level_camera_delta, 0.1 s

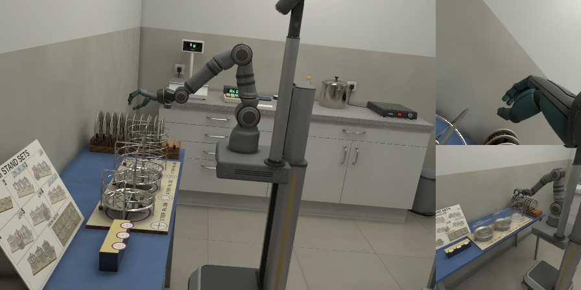R -329 413 1854, -69 72 -1, -72 -69 -2, 14, tips 13 26 104, 17 53 105, 4 53 105. Base. Camera 1511, 3 29 96, 99 -10 0

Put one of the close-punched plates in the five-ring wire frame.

R499501499500500500501t500500500m500500500 B493489500
